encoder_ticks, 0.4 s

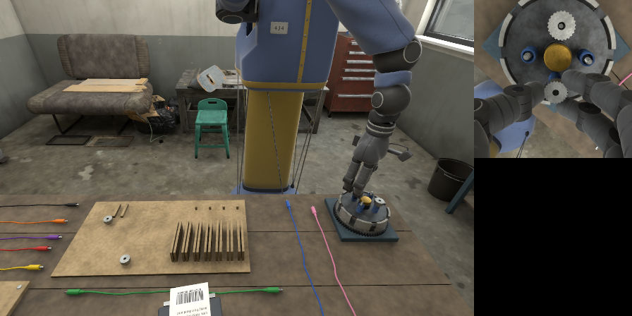R joints 117 -5 -133 101 -41 17 -121, 684 153 114, 1 1 -100, 70 -71 0, 12, tips 0 -19 177, 15 18 178, -15 14 178. Torso joints 732. Base. Camera 1228 -190 579, -82 -1 -57, -2 100 1
3374,1993,530,3197,1584,2247,673,12,0,-19,177,15,18,178,-15,14,178,732,0,0,2048

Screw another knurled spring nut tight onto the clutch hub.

3315,2033,610,3180,1473,2217,1174,0,0,-10,174,15,10,176,-15,10,176,732,0,0,2048
